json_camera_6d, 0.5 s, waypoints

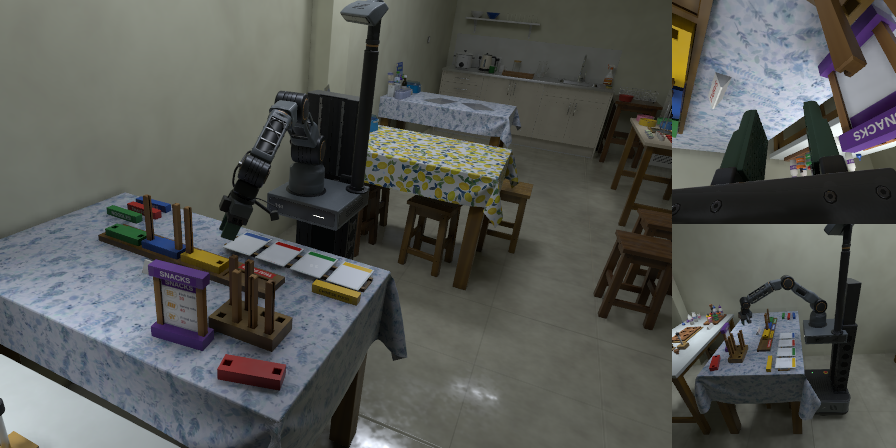R -299 20 1317, -44 85 29, 30 44 -85, 34. Base. Camera 839, 8 -90 -42
{"arm": {"position": [-0.299, 0.020, 1.317], "rotation": [0.848, 0.289, 0.443, 0.295, 0.437, -0.850], "gripper": 0.034}, "base": [0.000, 0.000, 0.000]}

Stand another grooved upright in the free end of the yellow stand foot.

{"arm": {"position": [-0.250, 0.057, 1.270], "rotation": [0.531, 0.064, 0.845, 0.789, 0.327, -0.520], "gripper": 0.034}, "base": [0.000, 0.000, 0.000]}
